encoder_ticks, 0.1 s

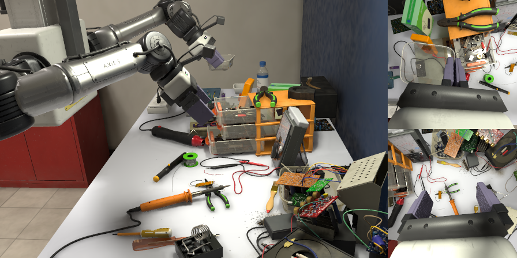R joints 106 64 -96 122 71 -69 -127, 526 -281 1037, 61 11 -79, 17 -98 0, 94. L joints 110 40 -99 122 65 -83 -110, 527 149 1048, 64 6 -77, -16 -97 -20, 3. Torso joints 239. Base. Camera 633 -1066 1322, -15 91 -39, 99 14 -7
3255,2779,960,3441,2860,1264,601,94,3303,2508,920,3434,2789,1101,799,3,239,0,0,2048

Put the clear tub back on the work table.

3255,2779,960,3442,2859,1264,603,94,3303,2510,920,3436,2789,1101,798,0,239,1,-42,2048
